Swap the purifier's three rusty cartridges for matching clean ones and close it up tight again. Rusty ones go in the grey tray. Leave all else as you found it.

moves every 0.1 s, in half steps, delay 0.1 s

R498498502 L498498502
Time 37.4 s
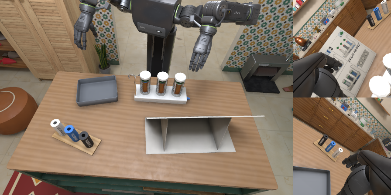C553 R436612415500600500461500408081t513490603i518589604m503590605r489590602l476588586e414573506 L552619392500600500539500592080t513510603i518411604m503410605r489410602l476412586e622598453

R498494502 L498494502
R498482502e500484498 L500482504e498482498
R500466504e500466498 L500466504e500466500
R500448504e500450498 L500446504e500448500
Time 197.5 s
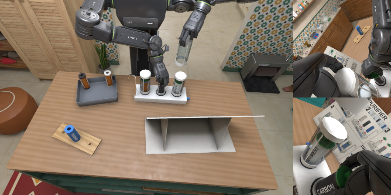C553 R522661398500600500544500410031t513515604i520558605m505558605r491536547l482535542e439592415 L542603406500600500558500581049t513494604i520432605m506433605r492464547l482465543e617577465

hold
Rt501516497i499493499m500491497
Rt500499500i500499500m500499500
R496500502500498500500i500501500m500501500
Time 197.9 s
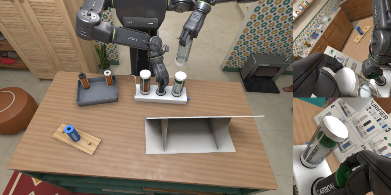C553 R522661398500600500544500410032t513514605i520559606m506559605r491536547l482535542e439592415 L542603406500600500558500581049t513494604i520432605m506433605r492464547l482465543e617577465

Rt500499500i500501500m500501500
Rt500499500i500502500m500502500
R498496502t500498500i500503500m500502500
R498480502t500493500i500510500m500509500r500499503l500498502e502480502
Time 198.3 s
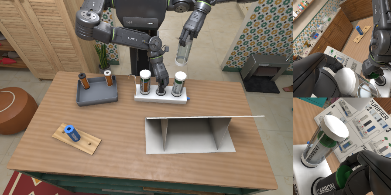C553 R522661398500600500545500411037t513512605i520561606m506561605r491536547l482535542e439592415 L542603406500600500558500581049t513494604i520432605m506433605r492464547l482465543e617577465

R498456502t500490500i500514500m500514500l500498505e496468502
R494428502t500487500i500517500m500517500r500498506l500499503e488452505
R486408503l500501504e478444507
R460400503500498500500t500495500r500500503l501500503e451440513
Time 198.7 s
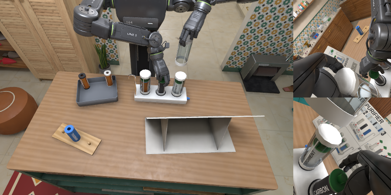C553 R521652398500600500545500411067t513499605i520579606m506578606r492534552l482534546e437586415 L542603406500600500558500581049t513494604i520432605m506433605r492464547l482465543e617577465

R428400501500496500500r500500502l501499503e419440521 L494500502500498500500
R394410497500496500500m500501500r500500502l501499502e386446531 L484504497500482500500
R370422496500494500500l500500501e364458543 L467512490500462500500
R354436497502492500500l500500501e353468557 L443526482500430500500
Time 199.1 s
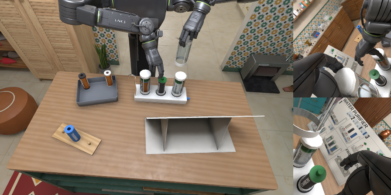C553 R507637397500600500547500412070t513498605i520580606m506580606r492534555l482533549e421577420 L541604405500600501551500586049t513494604i520432605m506433605r492464547l482465543e616574463

R348448498502492500500r500500501 L424540475500404500500
R350462498502492502500 L414552471498386500500e369362396
R358474497500494502500 L414558471496382500500t503466493m499515496e329354395
R384488497 L428554476496398498500e324376415
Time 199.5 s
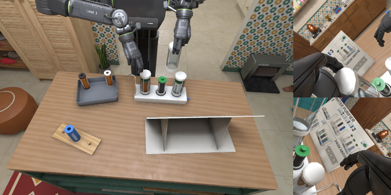C553 R483629396500600500551500414070t513498605i520580606m506580606r492534555l482533550e397575432 L528612400499600502495498600049t512494604i520432605m506432605r492464547l482465543e598554449

R412498500 L449546485496420498500e344406446
R448502501 L474528494496452498500e398444472
L492512499498476500500e447472489
hold
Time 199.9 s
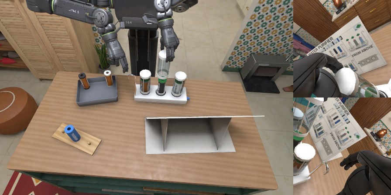C553 R471629395500600500551500414070t513498605i520580606m506580606r492534555l482533550e388576439 L521618398500600500461500592049t513494604i520432605m505433605r492464547l482465543e578542442

hold
hold
R500500502500498500500
hold
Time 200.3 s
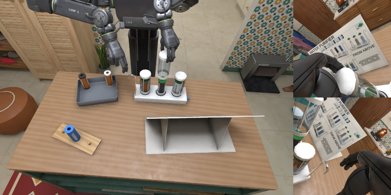C553 R471629395499600500551500414070t513498605i520580606m506580606r492534555l482533550e388576439 L522618398500600500460500592049t513494604i520432605m505433605r492464547l482465543e578541442

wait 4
R502498502 L502500502
hold
hold
hold
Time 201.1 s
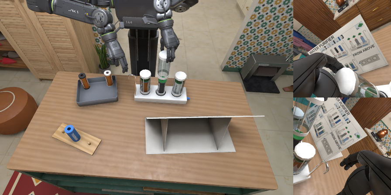C553 R471629395500600500552500415070t513498605i520580606m506580606r492534555l482533550e388576439 L522618398500600500460500592049t513494604i520432605m505433605r492464547l482465543e578542442

L502512502
L502528502
L502540500t501466493
L500548502
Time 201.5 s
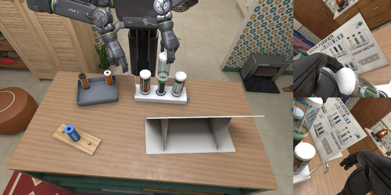C553 R471629395500600500552500415070t513498605i520580606m506580606r492534555l482533550e388576439 L522622398500600500460500592049t513494604i520432605m505433605r492464547l482465543e577543440

L500556502
L500570504e478524461
L500584502e471532454
L500594502e469540446
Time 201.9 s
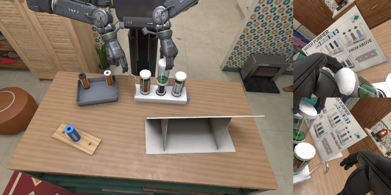C553 R471629395500600500552500415070t513498605i520580606m506580606r492534555l482533550e388576439 L522633398500600500460500592049t512494604i520432605m505432605r492464547l482465543e574547434

L500588502e471544450
L500574504
L500552504498506502500
L500534504498512502500
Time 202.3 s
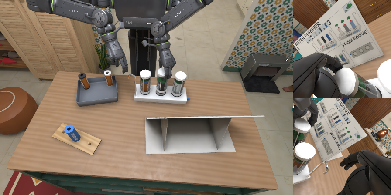C553 R471629395500600500552500415070t513498605i520580606m506580606r492534555l482533550e388577439 L522646398500600500461500592049t512494604i520432605m505432605r492464547l482465543e570553427

L500518504500524500500
L500506502500534500500e536518504
L500500502500544500500e561532508
L500500504500546500500e575546509
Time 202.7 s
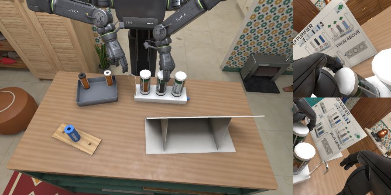C553 R471629395500600500552500415070t513498605i520580606m506580606r492534555l482533550e388577439 L522648397500600500477500597049t512494604i520431605m505432606r492464547l482465543e575556427

L502500504500534500500
hold
L500498504498508500500
hold
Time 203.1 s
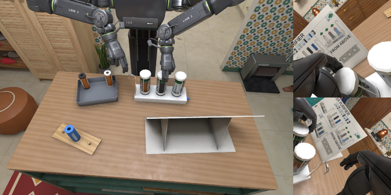C553 R471629395500600500552500415070t513498605i520580606m506580606r492534555l482533550e388577439 L522648397500600500491500600049t513493604i520431605m505432606r492464547l482465543e582561428

hold
hold
L498500504500524500500e541532507
L498500506500552500500e577562521
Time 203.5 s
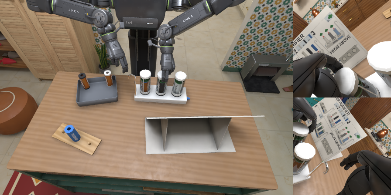C553 R471629395500600500552500415070t513498605i520580606m506580606r492534555l482533550e388577439 L522648397500600500494500600049t512493604i520431605m505432606r492464547l482465543e583562428

L496500506502586500500e611590541
L498500506500610500500t504468494m501517496e614604557
L500500506500624502500e604602566
L500502506500630502500e574574553
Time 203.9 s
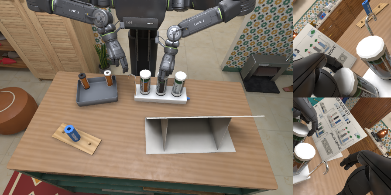C553 R472629395500600500552500415070t513498605i520580606m506580606r492534555l482533550e388577439 L522648398501600501547498588049t511493604i520431605m506431606r492464547l482465543e601577436

R498498504 L500500506500628502500
L500500504498624504500e515536509
L500500504500624504500t505470494i498520497m499519496e503550490
L500500504500626504500
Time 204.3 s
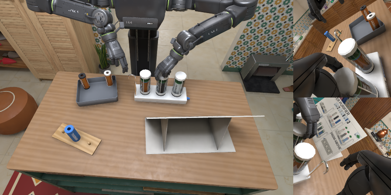C553 R471629395500600500552500415070t513498605i520580606m506580606r492534555l482533550e388576439 L522648398502600500593498536049t511492605i520430605m506430606r492464547l482465543e606584439

L500500504502632504500
L500500504502634504500
L500500504502634504500e433518430
L500500504502632502500
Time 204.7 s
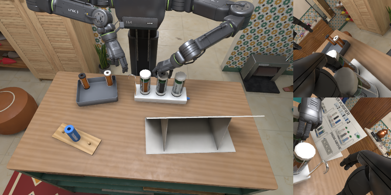C553 R471629395500600500552500415070t513498605i520580606m506580606r492534555l482533550e388576439 L521649398501600499593499463049t512492605i519430605m504431606r492464547l482465543e599591431

L500500504502632500500e405476426
L498500506502632500500e387438429
L500500504502624500500e364386440
L500500504502610500500e351368457
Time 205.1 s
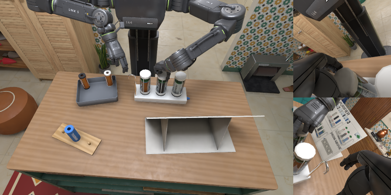C553 R472629395500600500552500415070t513498605i520580606m506580606r492534555l482533550e388576439 L521649398499600500544500410049t513494605i519432605m504433606r492464547l482465543e583583420

L504498500500578498500t502466493i499517497m501515496e378392478
L504498500
hold
hold
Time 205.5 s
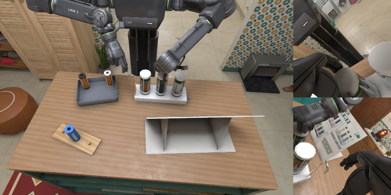C553 R471629396500600500552500415070t513498605i520580606m506580606r492534555l482533550e388576439 L521649398500600500512500401049t514494605i519432605m505433606r492464547l482465543e569569417

hold
hold
L502500500500498500500t501480498i499511499m500510498
L502500500500494500500t500497500i500502500m500502500
L502500500500480500500t500501500i500499500m500499500e518514501
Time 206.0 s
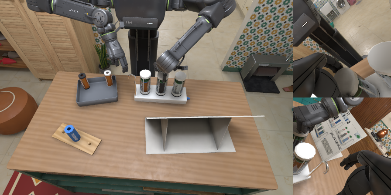C553 R471629396500600500552500415070t513498605i520580606m506580606r492534555l482533550e388576439 L521649398500600500511500401050t512494604i519431605m505432606r492464547l482465543e569569417

L502500502500462500500t500502500i500499500m500499500e542528505
L502500502500436500500t501502500i500499500m500499500e571544514
L502500502500410500500t501502500i499498500m500498500e592550526
L502498502500388500500t501505500i500493500m500493500r500501502l500501502e611560543
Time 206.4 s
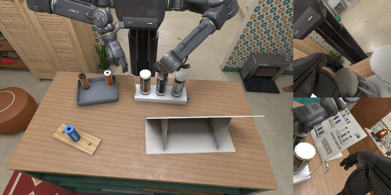C553 R471629395500600500552500415070t513498605i520580606m506580606r492534555l482533550e388576439 L521649398501600500535500406055t512497604i520429605m505429606r492464547l482465543e578574419

L500498502500372500500t500502500i500493500m500493499r500501503l500501503e620568559
L500498502500364502500i500496500m500496499r500502506l501502504
L502498502500360502500t500498500i501500500r500500504l501501504
L500496504498358502500i500501500m500501500r500500502l500500503e577502573
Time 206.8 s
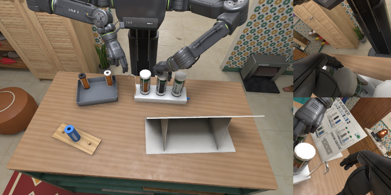C553 R472629395500600500552500415070t513498605i520580606m506580606r492534555l482533550e388576439 L522649398502600500588499452064t513499604i520422605m505423605r492466551l482467546e596582430

L500496504498360502500i500501500r500500502l500500502e560492566
L496496504498368502500e539482550
L496496504498378504500l500500501e526494534
L494496506498382504500r500500502l500500501e523524521
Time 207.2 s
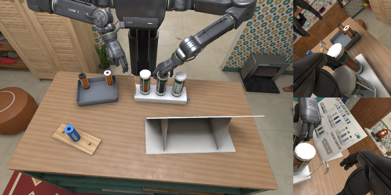C553 R472629396500600500552500415070t513498605i520580606m506580606r492534555l482533550e388576439 L522649398503600501596497528062t513498604i520423605m505424605r492466553l482467549e604580439

L496496504496374502500
L496494500496366502500
L498494496494358502500
L496494498494358502500e423478423
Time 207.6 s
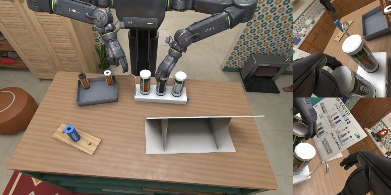C553 R472629396500600500552500415070t513498605i520580606m506580606r492534555l482533550e388576439 L522649399501600503555497584062t513498604i520423605m505423605r492466555l482467549e603585436

L496496500494358500500e382434409
L496496500496366498500e350390415
L498496500496378496500e336374436
L502496500496404494500e359394463
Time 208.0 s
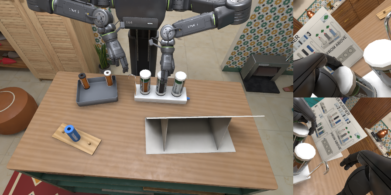C553 R472629395499600500552500415070t513498605i520580606m506580606r492534555l482533550e388576439 L521649398497600502480498598062t513498604i520424605m505424605r492466555l482467549e584571423

L504496502498442494500
hold
hold
L504498502500498498500
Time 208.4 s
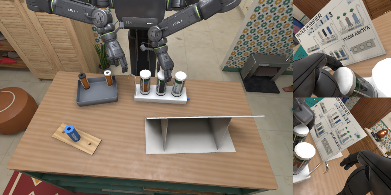C553 R471629396500600500552500415070t513498605i520580606m506580606r492534555l482533550e388576439 L521649398499600500449500586062t513498604i520424605m505424605r492466555l482467549e573564421

hold
hold
Lt500497500i500502500m500503500e492492501
Lt500495500i500504500m500505500e488486503
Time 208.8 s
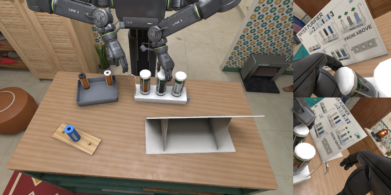C553 R471629395500600500552500415070t513498605i520580606m506580606r492534555l482533550e388576439 L521649398500600500448500585061t513498604i520424605m505424605r492466555l482467549e572563421

Lt500495500i500504500m500505500e486480505
L500500502500502500500t500495500i500504500m500505500e486480505
Lt500495500i500504500m500500499e484480505
L500498504500506500500i500502500m500502500
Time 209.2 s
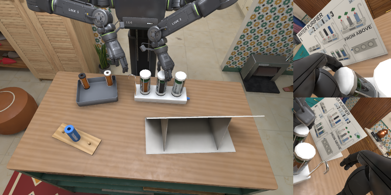C553 R471629395500600500552500415070t513498605i520580606m506580606r492534555l482533550e388576439 L521649398500600500449500586053t513493604i520427605m505428605r492466555l482467549e570560422

L500498504500528500500t501483499i500507500m500508499r500500498l500500499e511486511
L500498502500556500500t502472495i499513499m500515497l500500498
L500500502500590500500t502469493i499517498m500517496r500500497l501500498e580512533
L500500504500614500500t502468492i499517498m500518496l501499498e631554546
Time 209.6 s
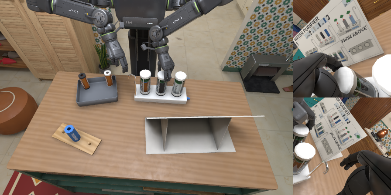C553 R471629395500600500552500415070t513498605i520580606m506580606r492534555l482533550e388576439 L521649398500600500465500594050t513491605i520428605m505429605r492466553l482467548e575558425

L500500504500630500500i499517498r500500498l501499498e660590560
L500500502500634502500r500500498e659610570
L502500504500634502500r500500498l500500498e627606570
L502500504500632502500e584580557
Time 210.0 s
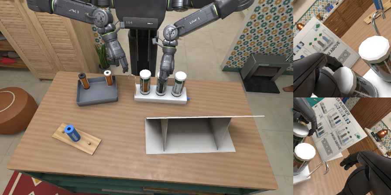C553 R472629395500600500552500415070t513498605i520580606m506580606r492534555l482533550e388576439 L522649398500600502536498593049t512490605i520428605m505428605r492466551l483466546e599573435

L500500504498626502500r499500498l500500498e544544535
L498500502498620502500e525542514
L498500500500616504500e505550492
L498500502502622504500t504469492i499518498r500499498l500499499
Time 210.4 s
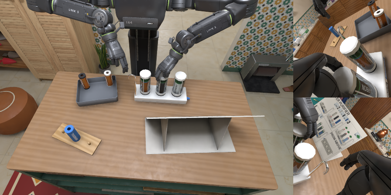C553 R471629395500600500552500415070t513498605i520580606m506580606r492534555l482533550e388576439 L522649398502600500588499547049t512490604i520428605m505428605r491466549l482466544e605582440

L498500502504632504500
L496500504504638504500
L496498504504640502500e433522428
L496498506502640502500e419508423
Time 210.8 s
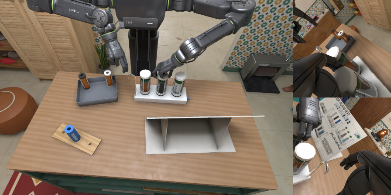C553 R471629395500600500552500415070t513498605i520580606m506580606r492534555l482533550e388577439 L522649398501600499597499476049t513490604i520428605m505428605r492465547l482465543e600589432

L496498506502634500500e405482424
L496498506504624500500e399460432
L498498506502598500500e411448450
L498498506502560498500
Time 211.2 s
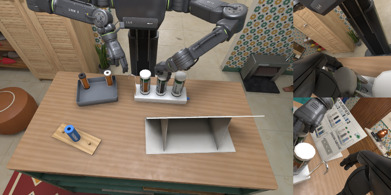C553 R471629395500600500552500415070t513498605i520580606m506580606r492534555l482533550e388576439 L522649398500600499562500421049t513491604i520429605m505429605r492465547l482465543e589587423

hold
L500498506
hold
hold
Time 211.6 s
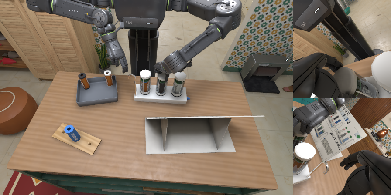C553 R471629395500600500552500415070t513498605i520580606m506580606r492534555l482533550e388576439 L521649398500600500539500408049t513492604i520430605m505430605r492465547l482465543e582582419

L500498506502498500500t501473495i499512499m500512498r500499500
L500498506502494500500t500489499i500505500m500505499
L500498506500482500500t500501500i500499500m500499500r500501500
L500498506500464498500i500499500m500499500r500501500
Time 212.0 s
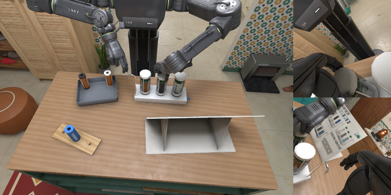C553 R471629395500600500552500415070t513498605i520580606m506580606r492534555l482533550e388576439 L522649398500600500542500409051t512494604i520429605m505429605r492465548l482465543e583582420

L500498504500440500500t501501500i500498500m500498500e538496524
L500498504500418500500t501501500i500497500m500498500
L500498502500396500500t502504500i500495500m500495500r500500501l500500501e569504550
L500498502500382500500t501506500i500495500m500495500r500500503
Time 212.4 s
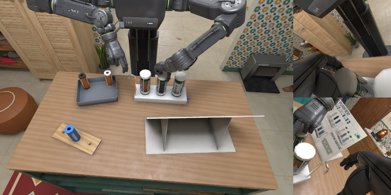C553 R471629395500600500552500415070t513498605i520580606m506580606r492534555l482533550e388576439 L522649398501600500569499427056t513496604i520427605m505427605r492465548l482465543e587581423

L500498502500374502500t500503500i500498500m500497500r500501503l501502503e576508565
L500498504500372502500t499500500r500501506l500501503e568502566
L498498504500372502500l501502503e560510560
L496498504500374504500l500502503e547514551
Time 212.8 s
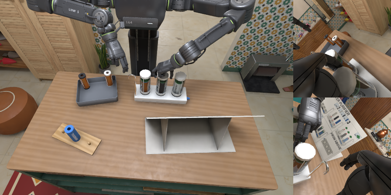C553 R472629396500600500552500415070t513498605i520580606m506580606r492534555l482533550e388576439 L522650398502600500600498498062t513499604i520424605m505424605r492467553l482466547e602582435

L494496504498378504500t500499500l500501502e536526538
L496496502498380504500r500500501e523534523
L496494502498378502500t500499500l500500501
L496494498496374502500
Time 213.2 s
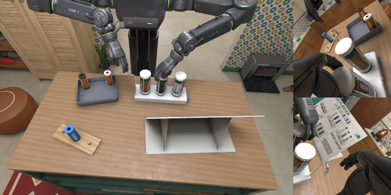C553 R472629396500600500552500415070t513498605i520580606m506580606r492534555l482533550e388576439 L522650399501600502578498562062t513498604i520424605m505424605r492467555l482468549e607586440

L496494498494372502500l500500501
L496496498494370502500e438490432
L496496498496368500500e404454414
L496496500498370500500e368402412
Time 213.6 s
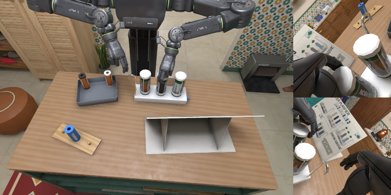C553 R472629395499600500552500415070t513498605i520580606m506580606r492534555l482533550e388576439 L521650398499600502517498598061t513498604i520424605m505423605r492467555l482468550e599586431

L496496500498378498500e343368426
L500494500496388496500e341364450
L504494498496418494500e374402472
L506494500496452494500
